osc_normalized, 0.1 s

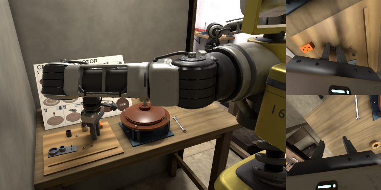R 419 -209 198, 0 0 -100, 38 93 0, 58. L 481 327 20, 0 0 -100, -76 65 0, 21. Base. Camera -254 493 542, 80 -42 -42, -47 -88 -1

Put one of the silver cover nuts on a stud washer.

[0.000, 0.000, 0.000, 0.000, 0.000, 0.000, -0.06, 0.002, 0.001, 0.005, 0.000, 0.000, 0.000, 0.87, 0.000, 0.000, 0.000]
